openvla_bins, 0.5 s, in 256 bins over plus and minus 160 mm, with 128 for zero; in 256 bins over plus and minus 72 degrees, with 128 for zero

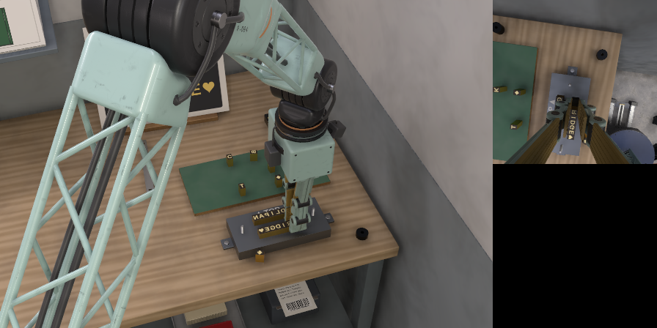R 96 103 1351, 1 71 70, 30 67 -68, 15. Base. Camera 1077, -1 -71 -70

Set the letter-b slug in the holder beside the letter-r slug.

128 122 124 128 128 128 43 128 128 128
